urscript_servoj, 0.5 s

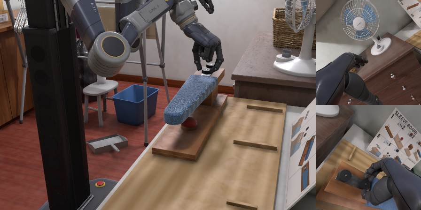R joints 17 43 -74 103 8 -100 69, 462 -22 149, 0 0 -100, 99 -13 0, 27, tips 13 25 124, 24 66 125, 6 66 125, -10 43 56, -22 42 51. L joints 34 3 35 137 52 -103 -40, 323 358 243, 34 0 -94, -94 0 -34, 96, tips 15 12 123, 21 -106 124, 4 -106 125, -13 -107 122, -28 -104 102. Torso joints 640. Base. Camera 705 -1077 477, -33 86 -39, 93 36 -1
servoj([0.2952, 0.7585, -1.2940, 1.8010, 0.1392, -1.7374, 1.1992]) # right
rq_move(184) # right
set_thumb([0.013, 0.025, 0.124]) # right
set_index([0.024, 0.066, 0.125]) # right
set_middle([0.006, 0.066, 0.125]) # right
set_ring([-0.010, 0.043, 0.056]) # right
set_little([-0.022, 0.042, 0.051]) # right
servoj([0.5918, 0.0503, 0.6126, 2.3864, 0.9068, -1.8039, -0.6952]) # left
rq_move(0) # left
set_thumb([0.015, 0.012, 0.123]) # left
set_index([0.021, -0.106, 0.124]) # left
set_middle([0.004, -0.106, 0.125]) # left
set_ring([-0.013, -0.107, 0.122]) # left
set_little([-0.028, -0.104, 0.102]) # left
set_torso([0.640])
set_base([0.000, 0.000, 0.0000])

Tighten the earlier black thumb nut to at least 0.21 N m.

servoj([0.4223, 0.8158, -1.3153, 1.8723, 0.3327, -1.5735, 0.8893]) # right
rq_move(155) # right
set_thumb([0.015, 0.020, 0.124]) # right
set_index([0.024, 0.073, 0.125]) # right
set_middle([0.006, 0.073, 0.125]) # right
set_ring([-0.010, 0.041, 0.063]) # right
set_little([-0.021, 0.039, 0.057]) # right
servoj([0.5912, 0.0477, 0.6123, 2.3855, 0.9068, -1.8009, -0.6965]) # left
set_base([0.000, 0.000, 0.0001])
